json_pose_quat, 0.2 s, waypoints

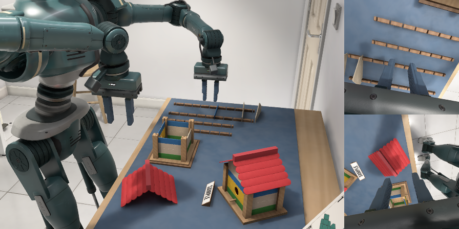R 354 -208 1083, -2 9 -100, -99 -17 0, 40. L 432 270 961, 0 0 -100, -99 -17 -1, 27. Base. Camera 813 -945 1513, -36 82 -44, 92 39 -1
{"right": {"position": [0.354, -0.208, 1.083], "rotation": [0.030, -0.764, 0.643, 0.036], "gripper": 0.040}, "left": {"position": [0.432, 0.270, 0.961], "rotation": [0.003, -0.765, 0.644, -0.001], "gripper": 0.027}, "base": [0.000, 0.000, 0.000]}

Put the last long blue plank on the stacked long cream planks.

{"right": {"position": [0.354, -0.207, 1.082], "rotation": [0.026, -0.761, 0.648, 0.036]}, "left": {"position": [0.432, 0.351, 0.933], "rotation": [0.003, -0.761, 0.648, -0.004]}}
